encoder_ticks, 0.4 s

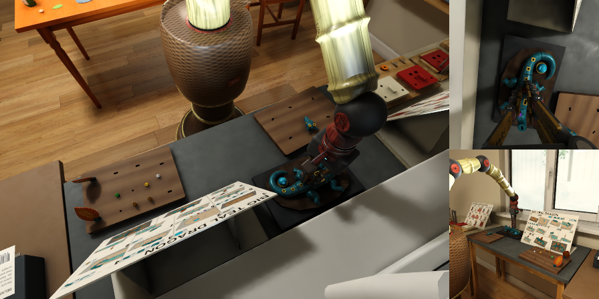R joints 8 36 28 67 0 48 -102, 718 -102 91, 0 0 -100, -100 -7 0, 9. Torso joints 195. Camera 806 -441 694, -43 27 -86, 56 83 -2
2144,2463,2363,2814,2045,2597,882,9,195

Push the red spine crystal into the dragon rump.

2144,2475,2367,2809,2045,2589,882,0,195
